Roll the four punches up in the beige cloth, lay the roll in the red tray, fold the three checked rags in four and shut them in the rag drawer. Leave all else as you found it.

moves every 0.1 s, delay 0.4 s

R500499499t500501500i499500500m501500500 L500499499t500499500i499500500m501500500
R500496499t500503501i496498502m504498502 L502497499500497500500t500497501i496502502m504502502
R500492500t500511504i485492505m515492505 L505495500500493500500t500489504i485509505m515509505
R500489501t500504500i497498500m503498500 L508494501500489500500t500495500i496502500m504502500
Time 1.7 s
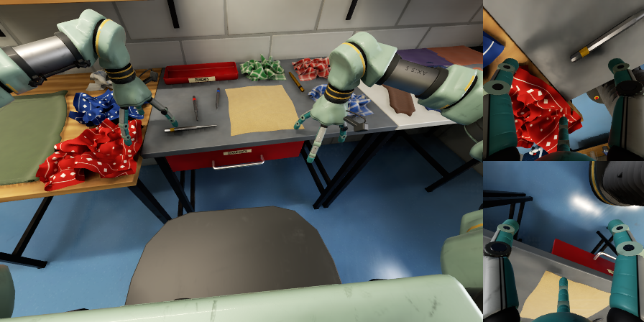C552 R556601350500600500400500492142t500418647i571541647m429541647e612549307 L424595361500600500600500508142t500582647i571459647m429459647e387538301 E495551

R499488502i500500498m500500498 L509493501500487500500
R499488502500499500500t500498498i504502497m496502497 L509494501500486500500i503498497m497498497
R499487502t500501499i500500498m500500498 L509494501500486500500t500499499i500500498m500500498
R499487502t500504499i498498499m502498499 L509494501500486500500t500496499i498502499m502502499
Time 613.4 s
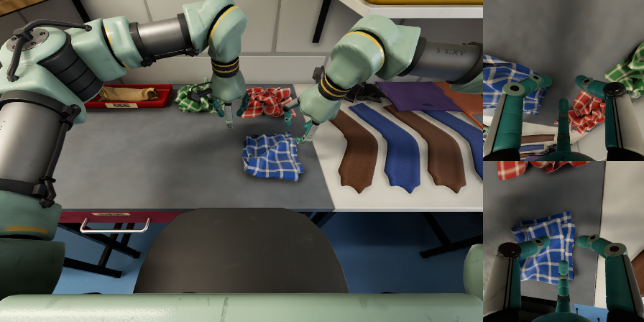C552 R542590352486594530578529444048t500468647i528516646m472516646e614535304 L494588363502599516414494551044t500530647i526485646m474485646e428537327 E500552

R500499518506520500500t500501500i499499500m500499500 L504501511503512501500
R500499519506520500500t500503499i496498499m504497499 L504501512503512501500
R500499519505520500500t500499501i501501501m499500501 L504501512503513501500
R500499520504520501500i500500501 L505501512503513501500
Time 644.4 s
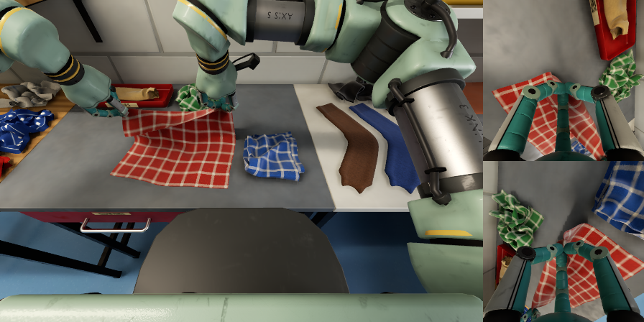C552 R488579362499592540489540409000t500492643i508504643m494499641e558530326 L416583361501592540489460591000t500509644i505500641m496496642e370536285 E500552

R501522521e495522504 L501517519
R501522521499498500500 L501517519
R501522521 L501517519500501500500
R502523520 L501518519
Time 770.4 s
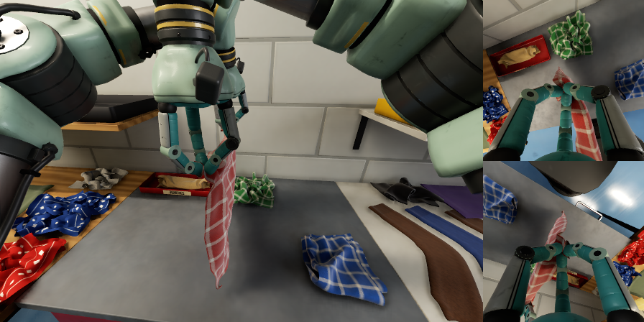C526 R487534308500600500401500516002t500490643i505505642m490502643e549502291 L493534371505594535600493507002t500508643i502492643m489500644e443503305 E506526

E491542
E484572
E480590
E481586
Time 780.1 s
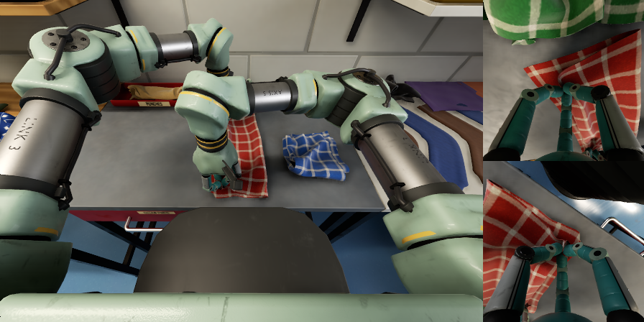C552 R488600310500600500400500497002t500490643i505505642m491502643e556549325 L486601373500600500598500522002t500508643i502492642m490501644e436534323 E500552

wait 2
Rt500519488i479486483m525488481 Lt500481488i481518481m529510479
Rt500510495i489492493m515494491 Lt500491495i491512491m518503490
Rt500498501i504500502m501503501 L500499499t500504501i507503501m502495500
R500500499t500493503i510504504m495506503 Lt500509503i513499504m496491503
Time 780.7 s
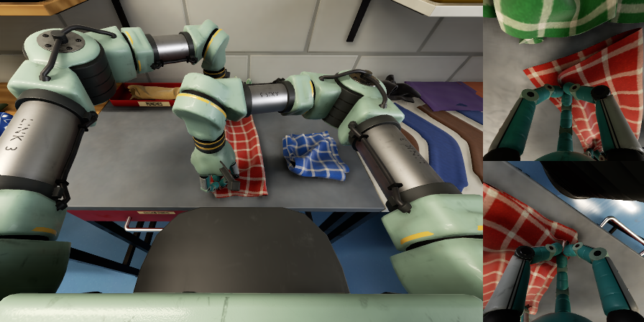C552 R487601310500600500400500497002t500490643i505505642m491502643e555550325 L484601373500600500598500522002t500508643i502492642m490501644e435534323 E500552

Rt500493503i511504504m494507503 Lt500510503i515499504m495489503
Rt500494502i509504503m494506503 Lt500507503i511498503m493491503
R500500499t500496501i505503502m495503502 Lt500504501i506498501m495496501
Rm497501500 L500499499m497499500
R500501498i501501500m498501500 L500500499i500499500
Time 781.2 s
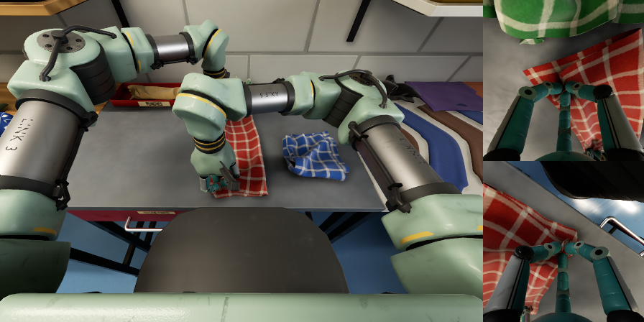C552 R487601310500600500400500497014t500484646i512507645m487507645e555550325 L484601373500600500598500522013t500516646i512492646m488493646e435534323 E500552

Rt500499500m498501500 L500501499
Rt500496499i504502500m496502500 L500501499t500503500i502498500m498499500
R500499499t500496500i505503501m496503501 L500501499m497499500
R500499499t500496500i505503501m496503501 L500501499
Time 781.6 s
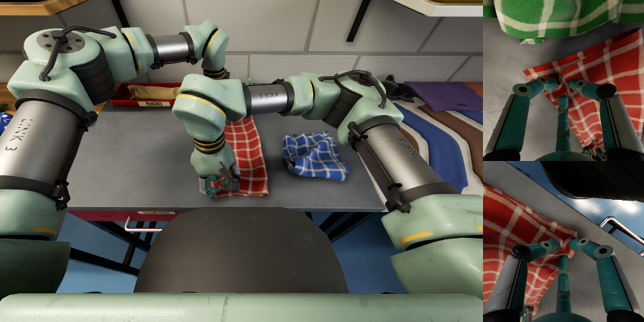C552 R487601310500600500400500497022t500481647i516509646m484509646e555550325 L484601374500600500598500522024t500520647i518490647m483490647e435534323 E500552

Ri505503501m496503501 L500501499t500502500m497499501
R500500499t500496501i506504501m494504501 Lt500505500i502499500m494497501
Rt500498500i506503500 Li503499500
L500500500t500505500i503498500m493496501
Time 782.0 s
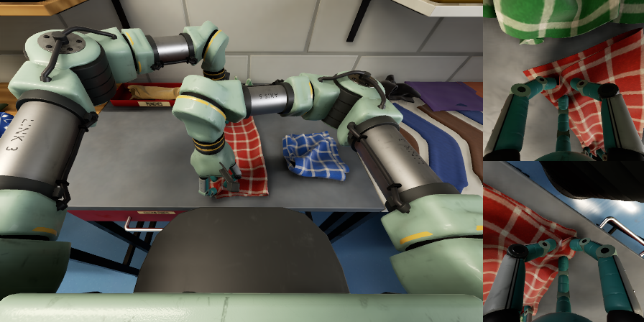C552 R487601310500600500400500497028t500478646i518511646m481511646e555550325 L484602374500600500598500522026t500521646i519489646m482490646e435534323 E500552

Ri504502501 Lt500503501m494496502
Rt500497500i505502501m495503500 L500500499t500505501i504497501m492495502
R500500498i504502501 Li503499500
Rt500494501i506503501m492504501 L500501499t500507501i504498500m490494502
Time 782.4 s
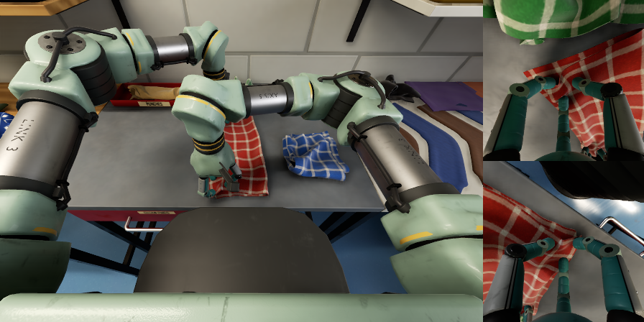C552 R487601310500600500400500497036t500475646i523514646m478513646e555550325 L484602374500600500598500522032t500525646i521488646m480489645e435534323 E500552

Rt500494501 Lt500507501m491494502
R500499498t500492500i507504500m492504500 L499500499t500509500i504497500m489492501
Rt500493500m493504500 Lt500507500i503498500m490492501
R500500498t500492500i504502500m492505500 L499501499t500507500i504498500m488492501
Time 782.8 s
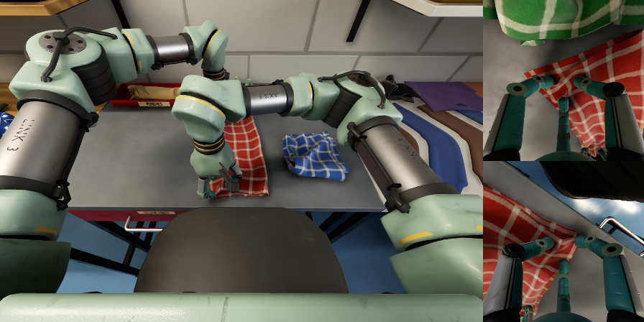C552 R487602310500600500400500497042t500472646i526515646m474515646e555550325 L484602374500600500598500522039t500529646i524486646m476487646e435534323 E500552

Ri499500500 Lm491493501
Rt500493500i500501500m494504501 L500500499t500506500i504498500m490493501
R499499499t500497500i499500500m496503501 L500500499t500504500
R499500499t500505499i495497498m505497499 Lt500499499i497502499m501500500
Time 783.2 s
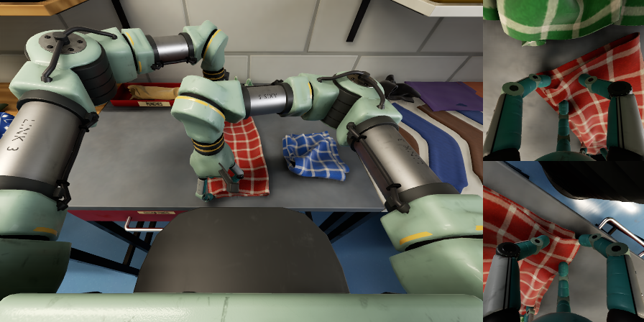C552 R487602310500600500400500497057t500464646i532518647m468518646e554550325 L483601374500600500598500522054t500537646i528484646m469482646e435534323 E500552

Rt500513498i487492496m514492497 L500501499t500489498i488507497m513507498
R500500499t500519495i479488492m523487493 Lt500479495i477513491m525515492
Rt500517495i482489493m520489493 L500500499t500473491i470517484m533519485
Rt500508499i492495498m509495498 Lt500482495i481511491m521513491
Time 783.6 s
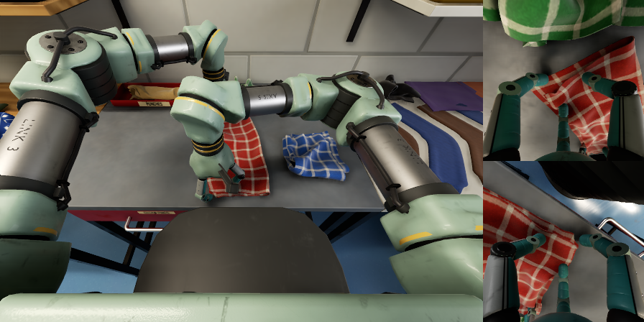C552 R486602309500600500400500497060t500461646i531518646m465519646e554550325 L483601375500600500598500522063t500541646i530482646m463479646e435534323 E500552

Rt500485504i518510506m484510505 Lt500511505i518490508m487492507
R501499499m479513507 L500499499t500524508i531480512m476484510
R501500499t500486503m483510505 L500500499t500522506i531481509m475484508
Rt500493502 Li513492502m487492502
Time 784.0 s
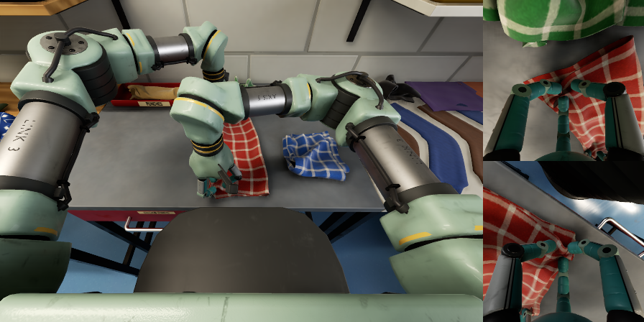C552 R486602309500600500400500497016t500481642i511507640m486507640e554551325 L483602374500600500598500522006t500515639i506498636m489495638e435535323 E500552

Rt500496501m495503501 Lt500506500m492495501
Rm495503501
R500500500t500496501 Lt500503499i499500499m494496501
Rm495503501 L501501498
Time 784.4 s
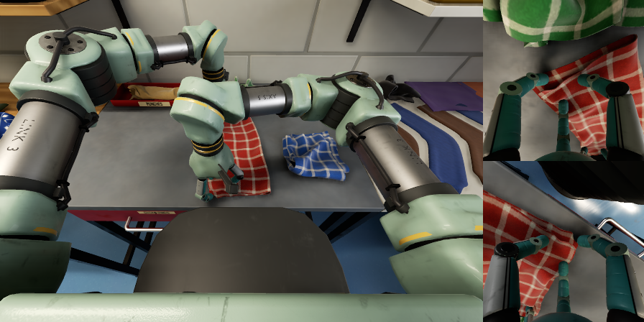C552 R486602309500600500400500497054t500465646i531518646m470517646e554551325 L483601375500600500598500522058t500537647i535480647m470482646e435534323 E500552

Lt500500499i498501499
Rm496503501 Lt500498500i499501500
Lt500498501
R501500499 Lt500498501m495498502
hold
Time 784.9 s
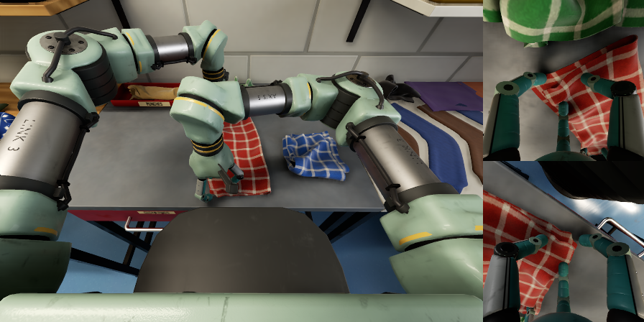C552 R486602309500600500400500497057t500463647i531518646m468518646e554550325 L483602375500600500598500522060t500539646i533481646m468481646e436535323 E500552

L500500498m496498502
Rm497502501
Lm497499501
hold
R500499499t500495500i502501500m495503501 Lt500502500i502499500m495498501
L500500499
R500500499m495504501
L500501499
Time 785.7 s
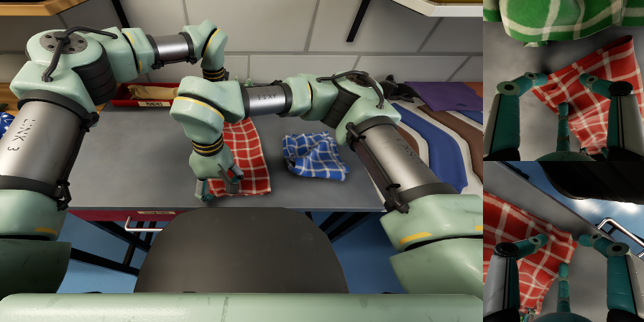C552 R486601309500600500400500497058t500463647i531518646m467519647e554550325 L483601375500600500598500522059t500537646i532481646m467481647e435534323 E500552

hold
Rt500502500i497499500m503499500 L500500499
Rt500506499i493496499m508496498 Lm497498500
Rt500510498i489493497m513493497
Ri492495498m510494498
Rm505497499
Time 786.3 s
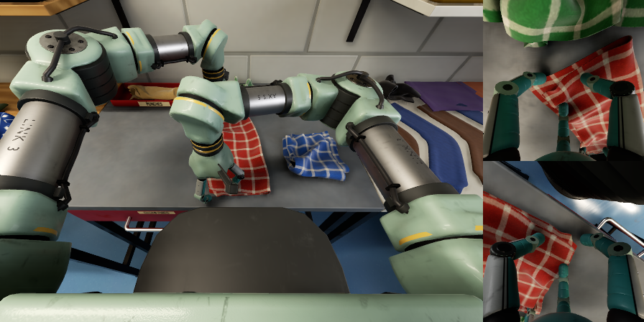C552 R486601309500600500400500497064t500459647i533519646m465520647e554550325 L483601375500600500598500522062t500539646i534480646m465480647e435534323 E500552

Rt500502501i499500501m501499501 Lm498499500
Ri501501501m499500501 Lm499499500
R500497499t500500501i502501502m498501501 L500499498
R500490499i501500501m499501501 L500491498
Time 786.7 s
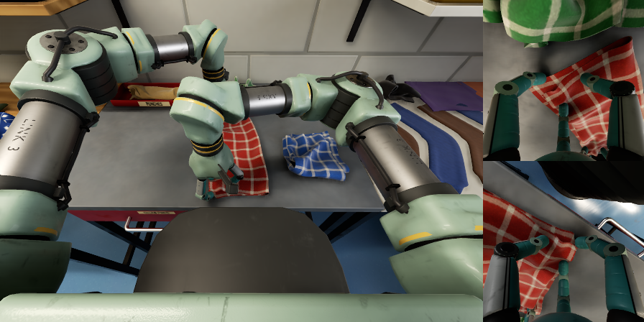C552 R486602309500600500400500497042t500468645i524513644m476514645e554551325 L483601375500600500598500522063t500539646i534480646m465480647e436534323 E500552

R500482499 L500482499m500499501
R500475499t500497501i505503501m495503501 L500474499m500500501
R501472499t500492501i509506501m491505501 L501470499m502501500
R501471499t500493500 L501470499
R501472499m495503500 L501471499
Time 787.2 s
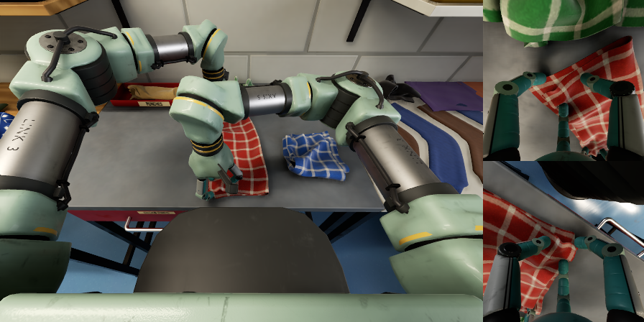C552 R486600309500600500400500497043t500468646i525514646m475515646e554549325 L483600375500600500598500522063t500539646i534480646m464479647e435533323 E500552

R500479499 L501479498
hold
hold
L500498499
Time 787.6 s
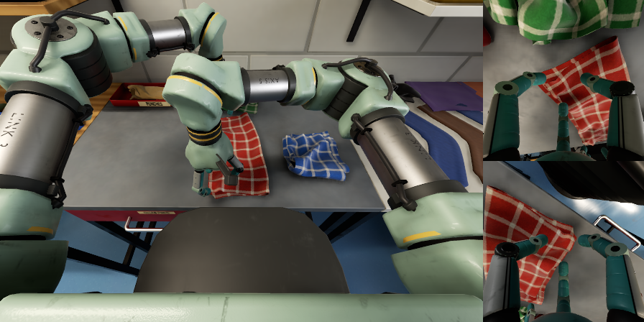C552 R486592309500600500400500497060t500462647i532519647m467519647e554542325 L483591375500600500598500522062t500539646i534480646m465480647e436528322 E500552

hold
R501498499
hold
hold
